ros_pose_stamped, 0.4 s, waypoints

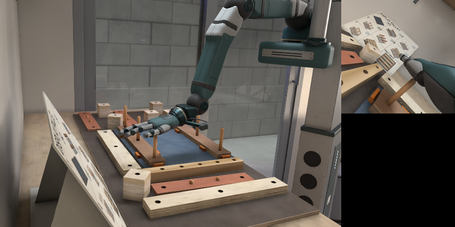R 256 656 70, 15 45 -88, 27 84 47, 29, tips 55 104 74, 27 143 97, 4 154 102. Base. Camera -357 1334 414, 60 -77 -24, -78 -62 5
pose: {position: {x: 0.2557, y: 0.6561, z: 0.0700}, orientation: {x: 0.150, y: 0.959, z: 0.239, w: 0.039}}
gripper: {position: 0.0295}
thumb: {thumb_x: 0.0552, thumb_y: 0.1040, thumb_z: 0.0742}
index: {index_x: 0.0268, index_y: 0.1432, index_z: 0.0968}
middle: {middle_x: 0.0045, middle_y: 0.1537, middle_z: 0.1020}
base: {forward: 0.0000, left: 0.0000, turn_left: 0.000}

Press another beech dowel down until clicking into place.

pose: {position: {x: 0.3150, y: 0.6247, z: 0.1017}, orientation: {x: 0.198, y: 0.949, z: 0.239, w: 0.050}}
gripper: {position: 0.0299}
thumb: {thumb_x: 0.0553, thumb_y: 0.1035, thumb_z: 0.0743}
index: {index_x: 0.0268, index_y: 0.1433, index_z: 0.0967}
middle: {middle_x: 0.0039, middle_y: 0.1530, middle_z: 0.1015}
